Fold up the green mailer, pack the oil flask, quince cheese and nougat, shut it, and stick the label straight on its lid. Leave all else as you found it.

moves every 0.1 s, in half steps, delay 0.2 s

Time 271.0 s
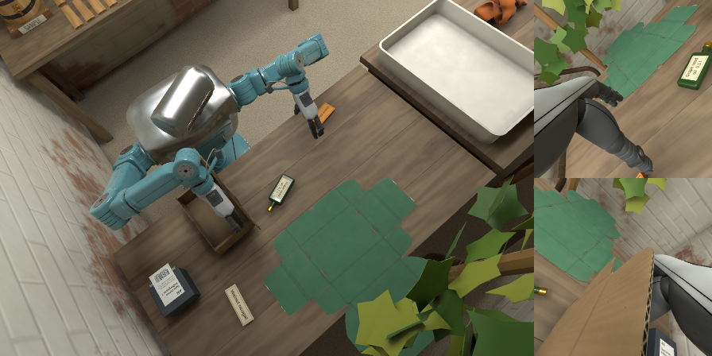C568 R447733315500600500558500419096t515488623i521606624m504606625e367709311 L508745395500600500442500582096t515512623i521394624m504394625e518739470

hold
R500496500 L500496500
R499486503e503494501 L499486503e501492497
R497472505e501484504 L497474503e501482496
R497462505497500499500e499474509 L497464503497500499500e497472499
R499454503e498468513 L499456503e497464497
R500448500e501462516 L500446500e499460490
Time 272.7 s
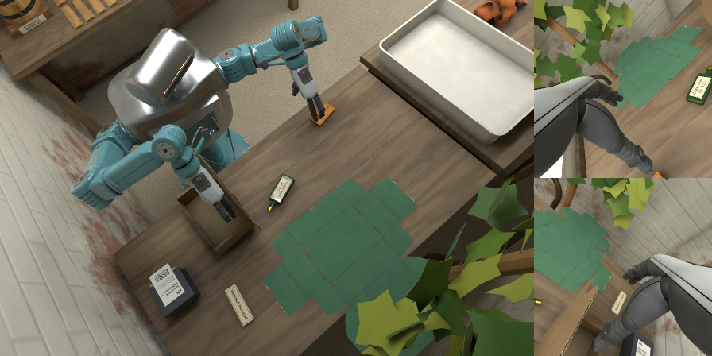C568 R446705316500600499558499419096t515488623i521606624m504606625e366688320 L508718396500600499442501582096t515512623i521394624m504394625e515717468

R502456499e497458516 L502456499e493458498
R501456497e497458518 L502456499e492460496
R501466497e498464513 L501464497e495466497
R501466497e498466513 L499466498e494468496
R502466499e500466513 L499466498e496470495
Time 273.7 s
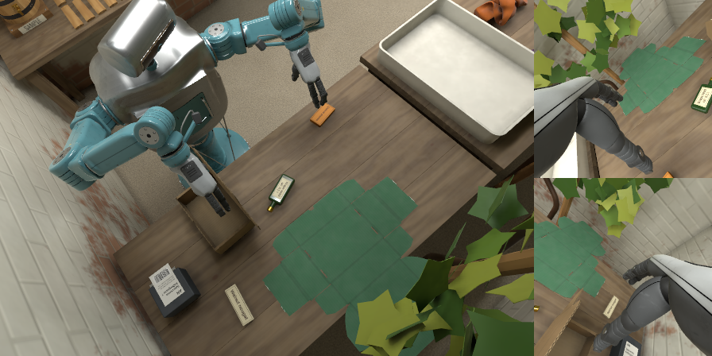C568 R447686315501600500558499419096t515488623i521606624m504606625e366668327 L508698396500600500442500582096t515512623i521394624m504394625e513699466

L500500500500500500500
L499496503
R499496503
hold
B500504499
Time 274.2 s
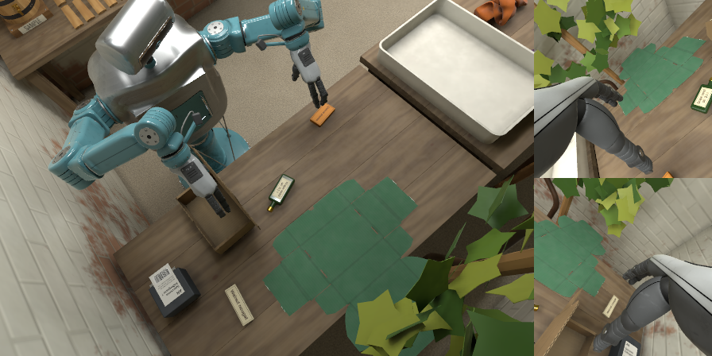C568 R447686315500600500558500419096t515488623i521606624m504606625e366667328 L508698395500600500442500582096t515512623i521394624m504394625e512699466

B501512498
B502520497
B503528496
B504535494
B505541493
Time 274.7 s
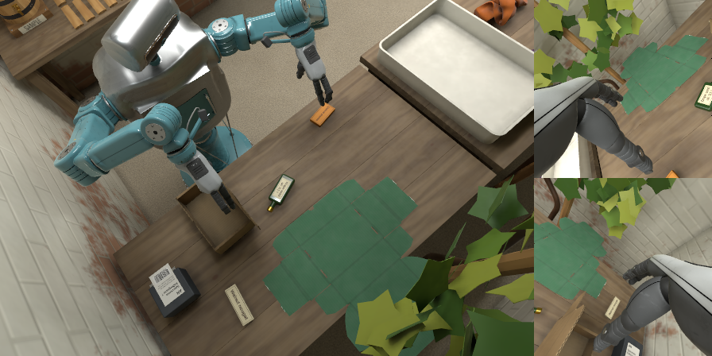C568 R451686317500600500558500418096t515488623i521606624m504606625e369667330 L513698398500600500443500582096t515512623i521394624m504394625e517699468

B505547492
B505553491
B506558491
B507561490
B507564489
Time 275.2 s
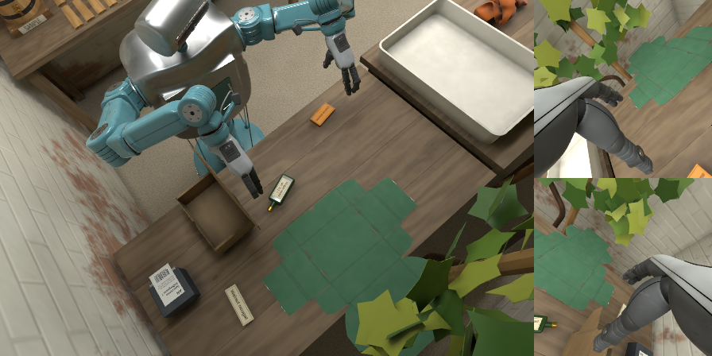C568 R470686327500600500555500417096t515488623i521606624m504606625e387667342 L534698406500600500445500584096t515512623i521394624m504394625e538699475

B507567489
B508569489
B508570488
B508570488
B507569489
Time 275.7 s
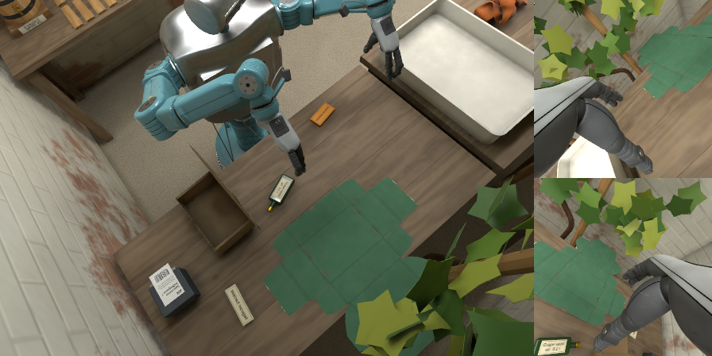C568 R498686341500600500552500414096t515488623i521606624m504606625e415667359 L565698417500600500449500586096t515512623i521394624m504394625e571699486

B507567489
B507564489
B507560490
B506556491
B505551492
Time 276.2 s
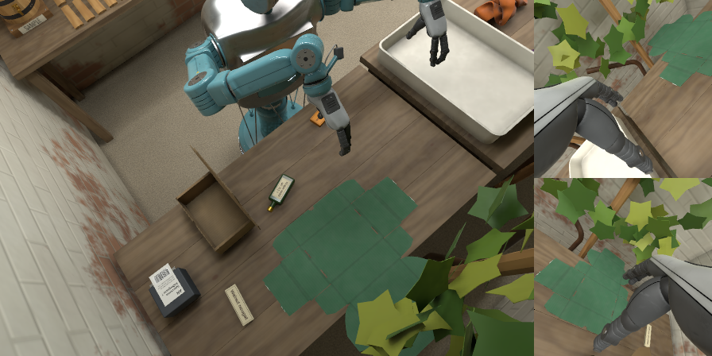C568 R526686354500600500548500412096t515488623i521606624m504606625e444667375 L597698426500600500453500588096t515512623i521394624m504394625e606699495

B505545492
B504539493
B503532495
B503525496
B502518497
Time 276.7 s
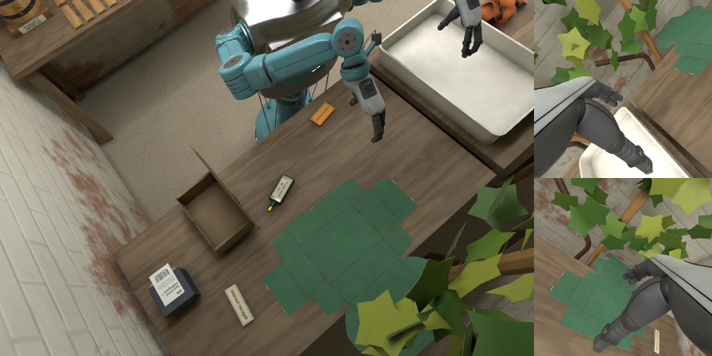C568 R546686362499600500545500411096t515488623i521606624m504606625e466667386 L619698432500600500455500589096t515512623i521394624m504394625e632699501

B501510498
hold
hold
hold
hold
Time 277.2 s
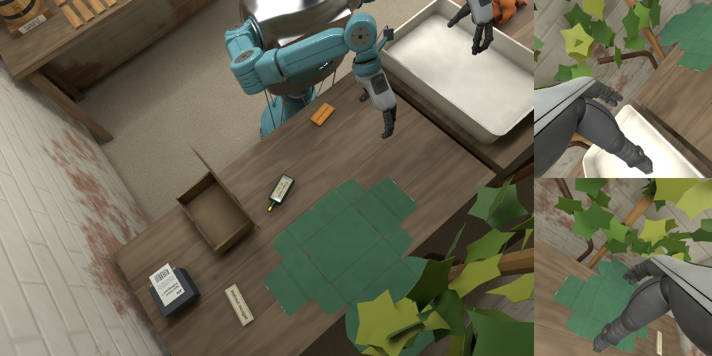C568 R551686364499600500544500410096t515488623i521606624m504606625e473667389 L624698434500600500456500590096t515512623i521394624m504394625e640699503

hold
hold
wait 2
R503502503503500497500
R509506508508500493500
R517512513513498489500e499506496
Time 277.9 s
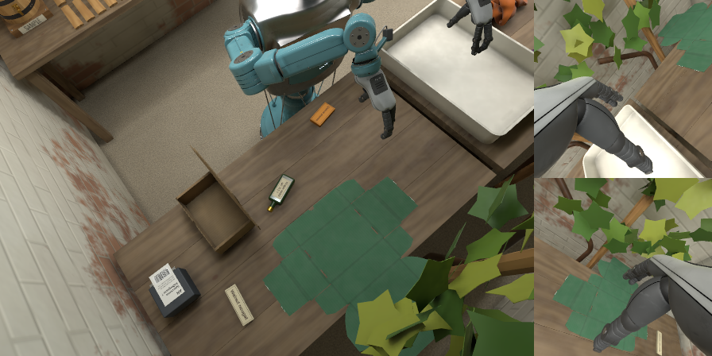C568 R551686364500600500544500410096t515488623i521606624m504606625e473667389 L624698434500600500456500590096t515512623i521394624m504394625e640699503

R526514521520498485500e499506496
R533516529529500478500e498512492
R539516536538502473500e499516490
R545514542544504469500e499516490
R549506547554506466500e494520489
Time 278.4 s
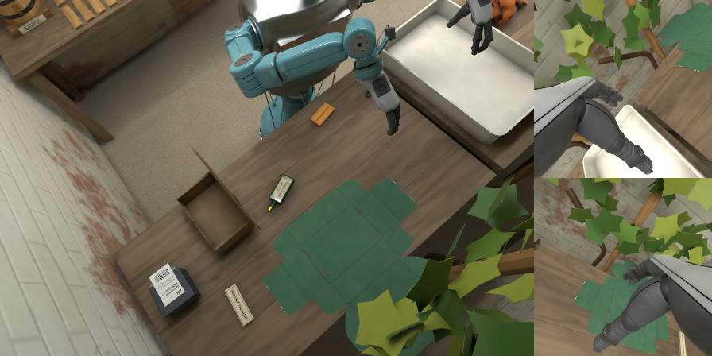C568 R557689369512598515546508411096t515488623i521606624m504606625e473669388 L624698434500600500456500590096t515512623i521394624m504394625e640699503

R551498553564508463500e496524487
R551484553571512460500e495528485
R548468550580516461500e495532485
R545454542588520461500e491536484
R543442528597522462500e491536484
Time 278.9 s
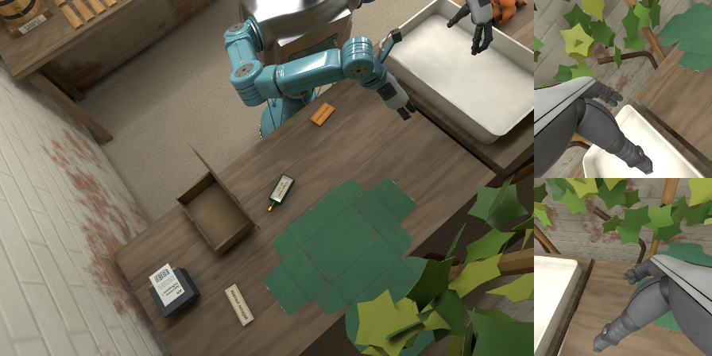C568 R571688384542569559547538421096t515488623i521606624m504606625e472675385 L624698434500600500456500590096t515512623i521394624m504394625e640699503

R535432512602520465500e491538486
R529428493605520466500e498536486
R524430476604520470500e498536488
R518438458605518472500e501536489
R517452436605520474500e497544490
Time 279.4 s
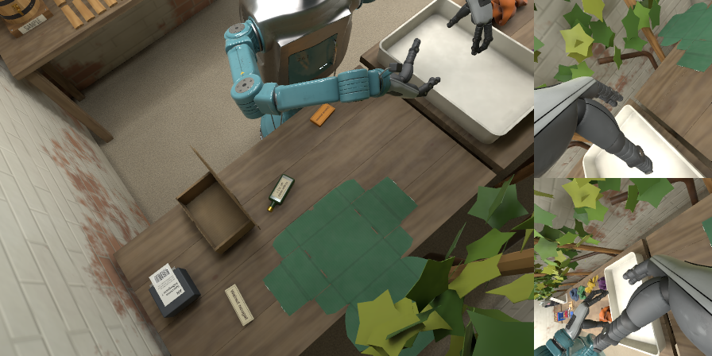C568 R583669390566485573556575465096t515488623i521606624m504606625e470684381 L624698434500600500456500590096t515512623i521394624m504394625e640699503

R513472412605524481500e501540491
R508496394607526486500e498540492
R503522381610528489500e500540494
R498552366618530493500e498542494
R488574353627534496500
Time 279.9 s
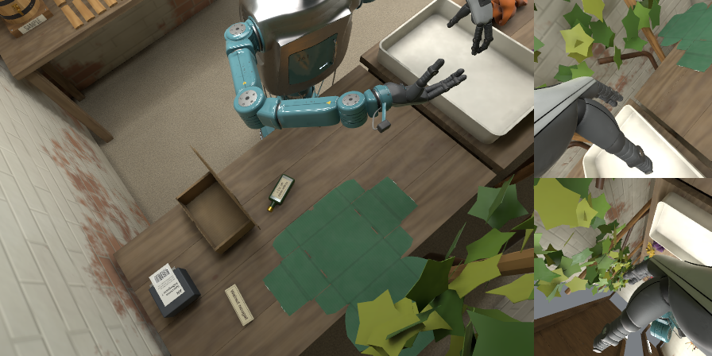C568 R586656368566426510571566525096t515488623i521606624m504606625e470694379 L624698434500600500456500590096t515512623i521394624m504394625e640699503

R474592349637536495500
R461604359640538490500
R451616381639536488500
R446626410633534488500
R442632437625534489500e505538503
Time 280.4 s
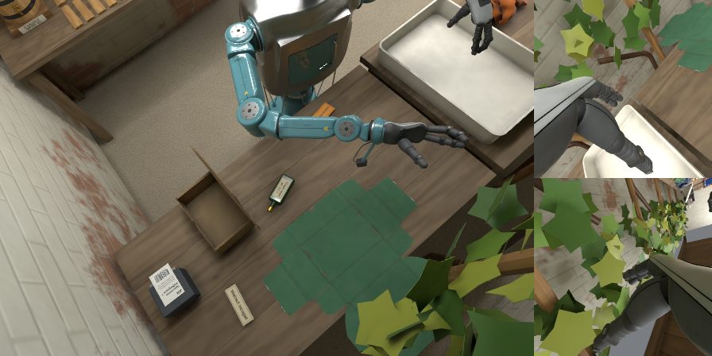C568 R581678327549470418587509549096t515488623i521606624m504606625e471705378 L624698434500600500456500590096t515512623i521394624m504394625e640699503

R438636457613534493500e506542504
R434636471602534498500e502538506
R427630482589532503500e499534504
R423626489578530508500e497534505
R422618498569526511500e496532506
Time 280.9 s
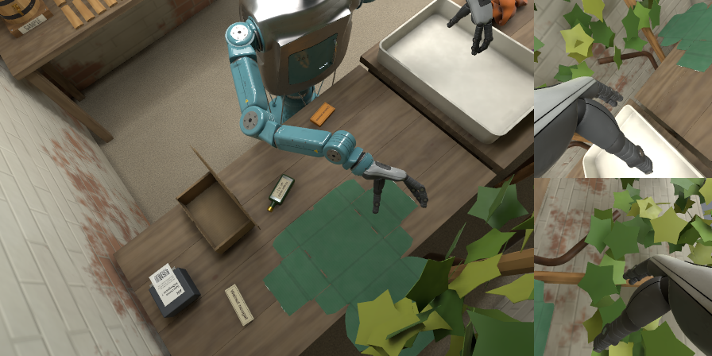C568 R564717310524563426594467502096t515488623i521606624m504606625e471715379 L624698434500600500456500590096t515512623i521394624m504394625e640699503

R427608507561522512500e496530506
R435592513552520512500e496524506
R443578519545516510500e495522504
R454564519539512509500e496518506
R462550519530510507500e497514505
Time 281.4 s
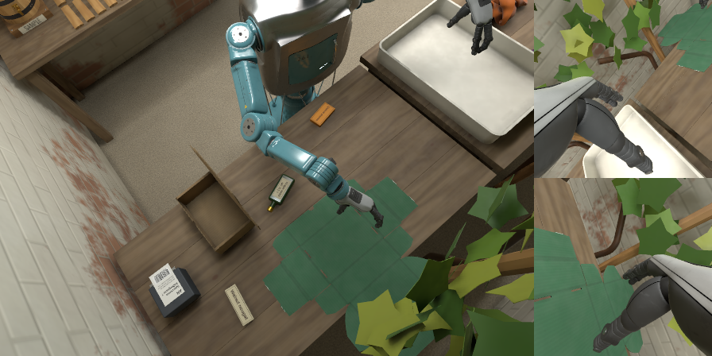C568 R543749313505597475592486464096t515488623i521606624m504606625e470724380 L624698434500600500456500590096t515512623i521394624m504394625e640699503

R473534515521508506500e499510503
R485522511514504504500
R493510504
hold
R500498500500500500500
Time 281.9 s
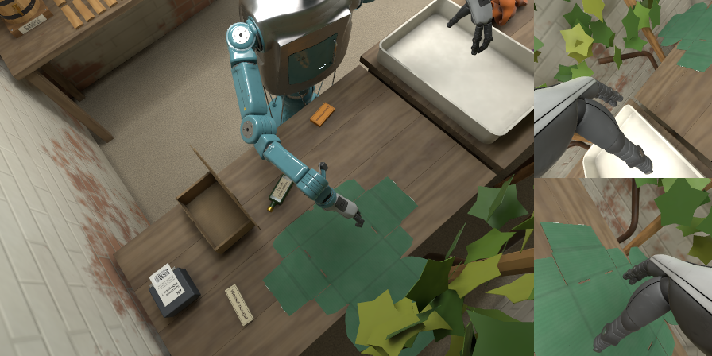C568 R534761318498600500589501455096t515488623i521606624m504606625e469728381 L624698434500600500456500590096t515512623i521394624m504394625e640699503

hold
Lm500501500
R500504500t500506501i500494501m500494500 L487516479500502500500t500494501i500506501m500506500e499498492
R500512500t500511501i500489501m500488500 L465538450500504500500t500489501i500511501m500512500e498498473
R499518498t500511501i500488501m500488500 L451554428500504500500t500489501i500512501m500512500e497508453
R499520498t500512500i500488500m500488500 L447558422500504500500t500487500i500512500m500512500e492512437
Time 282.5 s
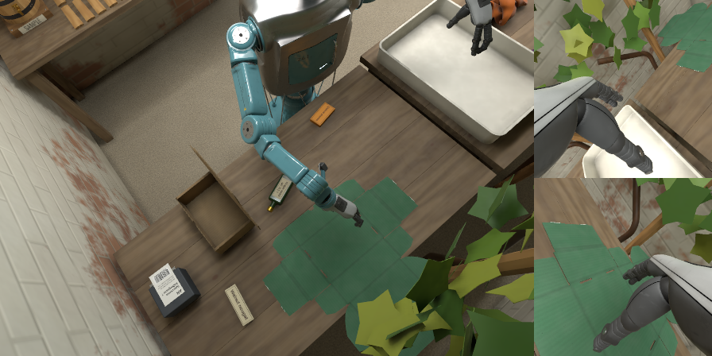C568 R534761318498600501589502455096t515489623i521604625m504605625e469728381 L623699432500600500456500590096t515511623i521396625m504395625e640699502

R500522500t500512500i500489500m500488500 L447558422500506500500t500488500i500511500m500512500
R500518500t500512500i500489500m500488500 L448556424498506501500t500488500i500511500m500512500
R500520500t500513500i500489500m500488500 L448558424498506501500t500487500i500511500m500512500
R502518499t500512500i500488500m500488500 L447558422500506500500t500488500i500512500m500512500
R500518500t500510500i500488500m500488500 L447558422500504500500t500490500i500512500m500512500
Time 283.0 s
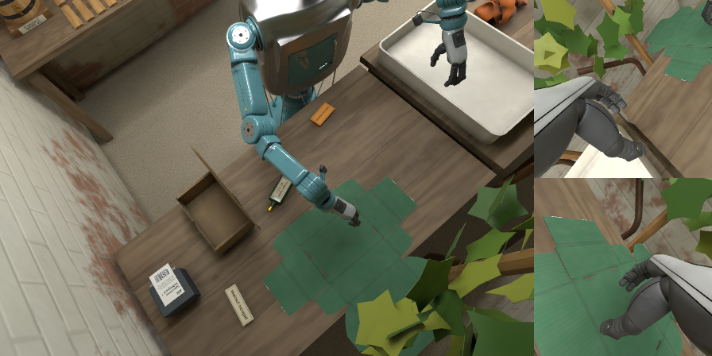C568 R534767318498600501589502455063t515508624i521585626m504586625e469729382 L610714412500600501461499592062t515492624i521415626m504415625e637702486

R500518500t500509500i500495500m500495500 L448558424500504500500t500491500i500505500m500505500
R500520500t500502500i500495500m500495500 L448558424498506501500t500498500i500505500m500505500
R500518500t500503500m500497500 L448558424498506501500t500497500e464520440
R500516500t500500499m500499500 L450558424500506500500i500503499m500502499
R500512500t500509498i500494498m500497499 L450556424t501488498i500509498m500504499
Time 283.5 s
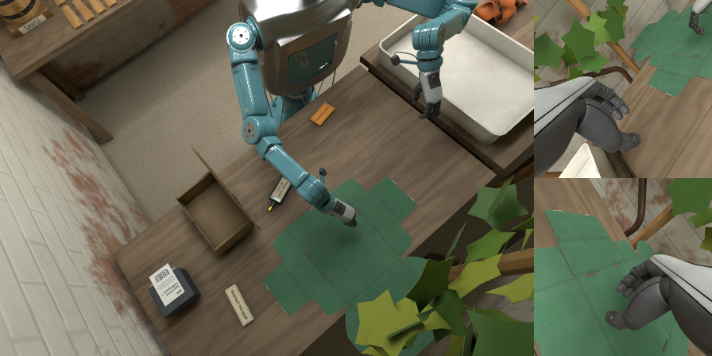C568 R534772318498600501589502455036t515522624i521572626m504572625e469731383 L596730392500600501465499594035t515478624i521428626m504428625e629709467

R500512500t500502500i500499500m500499500 L448558424498504501500t500498500i500502500m500501500
R500510500t500505499i500496499m500497499 L448556424498506501500t500492498i500505499m500503499
R500510500t501509498i500494499m500496499 L450558424498506501500t499504501i500496501m500499501
R500508500t500498500i500502500m500501500 L449556422498506501500
R500508500t500496501i500504501m500502501 L447558422500506500500
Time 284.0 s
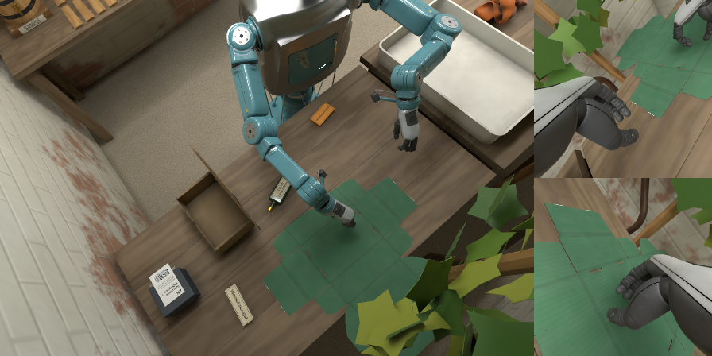C568 R534775318498600501589502455027t515526624i521567625m504569625e470733383 L582745371500600502470498595024t516472624i521434625m504432625e616715452

R500508500 L448556424e423510451
R500506500 L450558424497504499500i500499500e416508456
R500506500 L450558424498506501500e404504458
R500504500 L455562433498506501500e402496463
R498506501 L463568445498504501500e398496470
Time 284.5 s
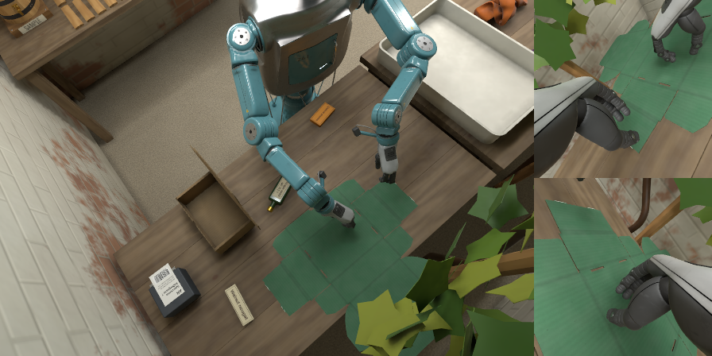C568 R534777318498600501589502455029t515525624i521569625m504569625e470734383 L568761351500600502474498597029t515475625i521431625m504431626e596719438

R500504500 L479562461e412504482
R500504500 L492548482
L501530496
L502514499
hold
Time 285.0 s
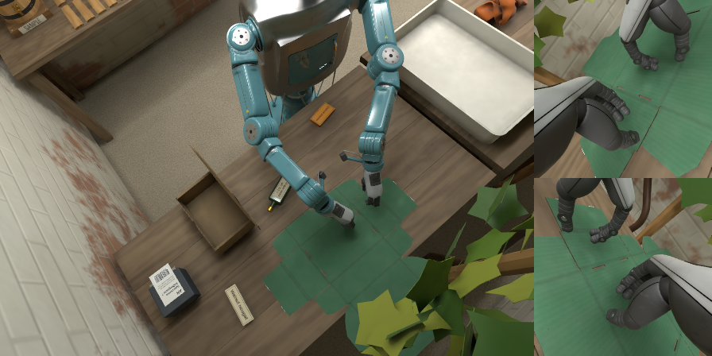C568 R534779318498600501589502455030t515524624i521569625m504569625e470734384 L559777339499600502477498597029t515475625i521431625m504431626e572720432

hold
hold
R501514496 L518512505
R499526492 L532524508
R500524494 L527526506
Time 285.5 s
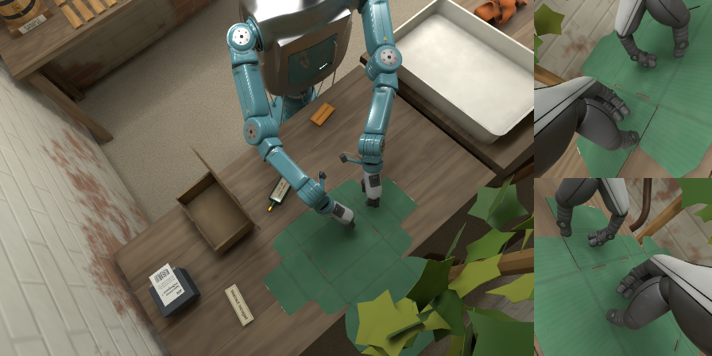C568 R534779318498600501589502455030t515524624i521569625m504569625e470734384 L560779339499600502477498597029t515475625i521431625m504431626e572721432

R501516497 L509518501
R500512500 L500512500
R501514504 L503514503m500499500
R514514517i500501500 L516514516
R529514532 L531514532
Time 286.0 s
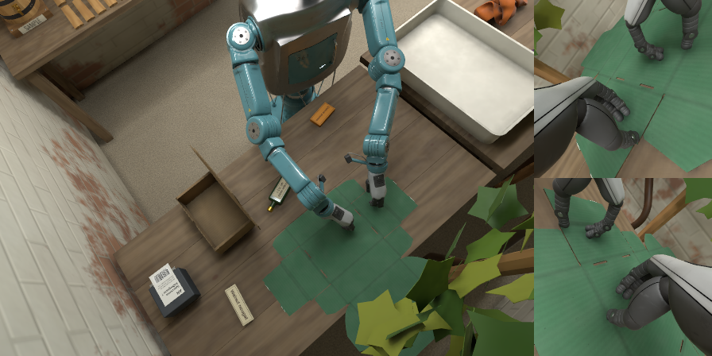C568 R534783317499600500589501455029t515524624i521568625m504569625e472734384 L564783339499600501477499597029t515475625i521431625m504432625e575723433

R543514549 L549514547t500501500m500499500
R551512559i501503501 L557514559
R553512565i501504501 L560514567e597506546
R556514570503500501500 L561514571e590500551
R558512576t500500501i501504501 L563514576i499502500
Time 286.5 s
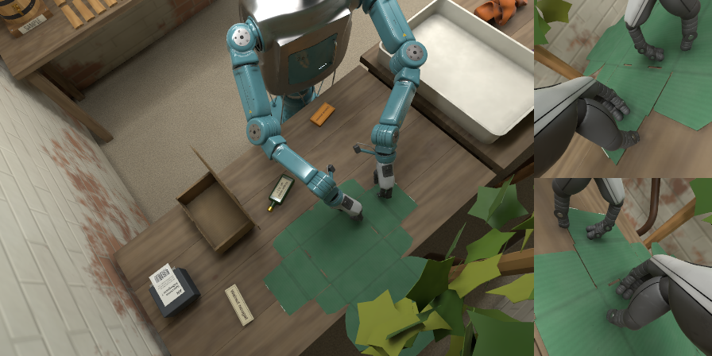C568 R543783327499600500589501455029t515524624i521567625m504569625e472739386 L573783349499600499477500597031t515476625i522429625m504430625e594726439

R558512582i501505501m500502501 L560514579i499503500
R557512585 L556514583i499504500m500501500
R551514586i501505501 L555514585506500498500i499505500
R546514588 L549514587
R541514588 L546514588506500500500i500505500e555494571
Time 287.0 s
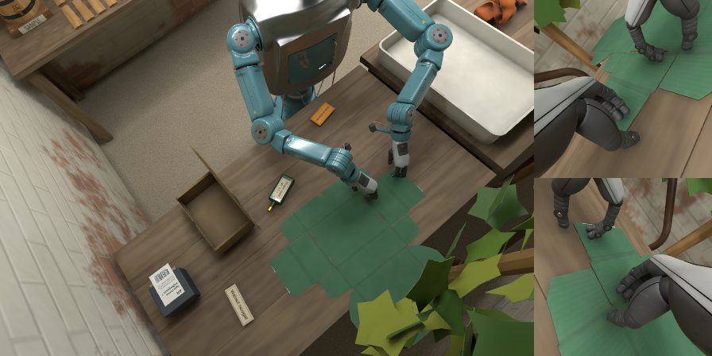C568 R558783346499600500589501455031t514524625i521570625m504569625e475746391 L587783369499600499477501597031t515476624i521429626m504430625e616726455

R535514588t502500500 L539514586e548490571
R528514586 L531508582i500501500
R521514584503502501500t504500500i499498500 L522508581i500501499
R514514582i499497499e502522520 L517508579
R508514577 L511508572504502501500
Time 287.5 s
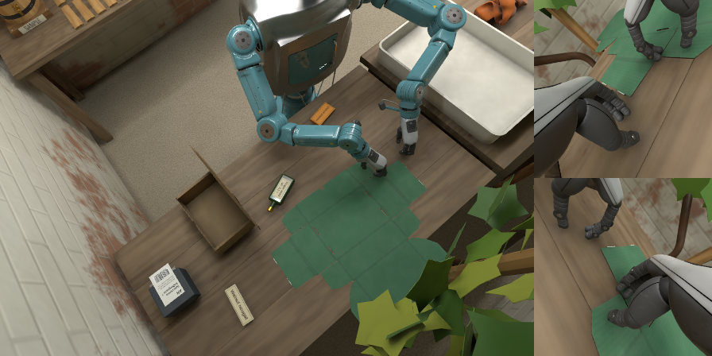C568 R567783368499600500589501455032t513525625i522573626m504570625e478752397 L597783390499600500478500597029t515476624i521432626m504431625e630725474

R503514573t504499500 L505508568
R497514568t504499500 L500508563i499500500
R491514564m500499500 L495508561
R489514558 L493508555t500502500
R488514552503502503500 L490508547i501500500
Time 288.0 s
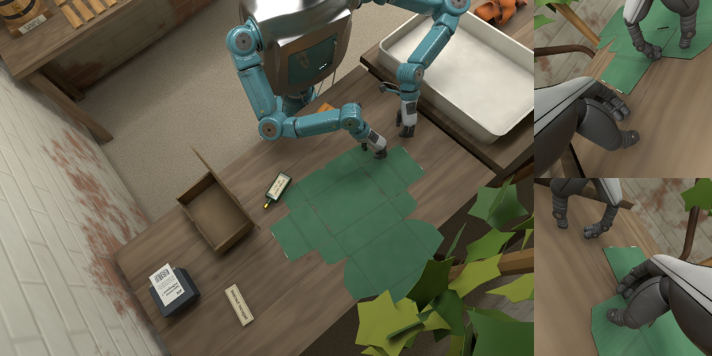C568 R569783385500600500589500454030t516525624i521570625m504571625e479757401 L599784408499600501479499598028t515475624i521432625m504431625e636724489

R487514544t500502500i500499500 L490508539
R486514536t500507499i500497500m501497500 L492508532
R490514522t500511498i500494499m501496499 L494508521502502499500
Rt500507498i500497499m501496499 Lt500499500i500502500
Rt500502500m500497500
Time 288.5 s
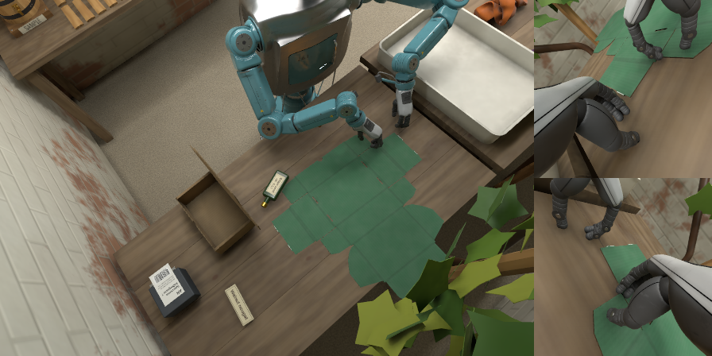C568 R566783396500600500588500453028t516527624i521568625m504572625e477761405 L596784418499600500479500598031t515476624i521429625m504431625e637723498

Rt500499500i500501500 Li500503500
R497510505t500496501i500503501m500499501 L502508506
R505512515t500495501 L509508514
R515512527t500495501i500503501 L517508526
R525512538t500496501m501501501 L527508538504498501500i499503500e504484539
R531512544501498502500t500496501 L533508544e505476549
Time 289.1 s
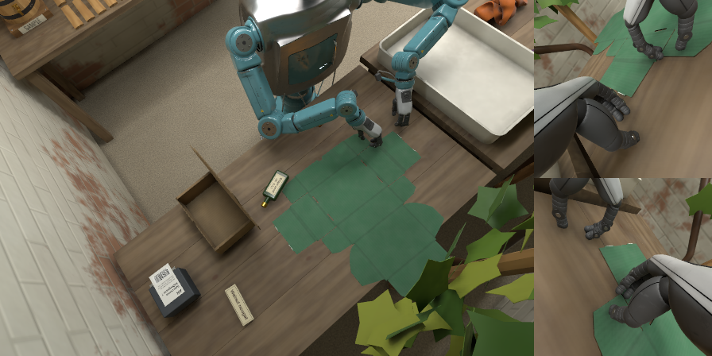C568 R567783397500600500588500453023t516531623i521567625m504570624e478761406 L597784419500600500479500598030t515475624i522430626m504431625e638723500

R536512551m500501501 L539508548
R539512555e535492512 L541508554
R541510554e535480497 L543508555502498499500
R538508553t501498500e535472491 L541508556
R535508550503498501500e534472495 L539508550
